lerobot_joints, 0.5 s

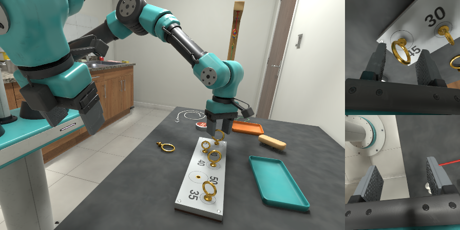R joints -5 22 114 4 45 -88, 520 -226 198, 0 39 -92, 100 0 0, 72. L joints -11 59 70 -24 57 153, 770 138 75, 0 0 -100, -80 -60 0, 51. Camera 773 -498 331, -24 91 -33, 96 28 6
{"right_j1.pos": -4.8, "right_j2.pos": 21.5, "right_j3.pos": 113.5, "right_j4.pos": 4.4, "right_j5.pos": 44.9, "right_j6.pos": -88.0, "right_grip.pos": 77, "left_j1.pos": -11.4, "left_j2.pos": 58.8, "left_j3.pos": 70.4, "left_j4.pos": -23.6, "left_j5.pos": 57.2, "left_j6.pos": 152.7, "left_grip.pos": 54}

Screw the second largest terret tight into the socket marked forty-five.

{"right_j1.pos": -4.7, "right_j2.pos": 21.5, "right_j3.pos": 113.5, "right_j4.pos": 4.4, "right_j5.pos": 44.9, "right_j6.pos": -88.0, "right_grip.pos": 77, "left_j1.pos": -11.4, "left_j2.pos": 58.9, "left_j3.pos": 70.3, "left_j4.pos": -23.5, "left_j5.pos": 57.1, "left_j6.pos": 168.7, "left_grip.pos": 0}
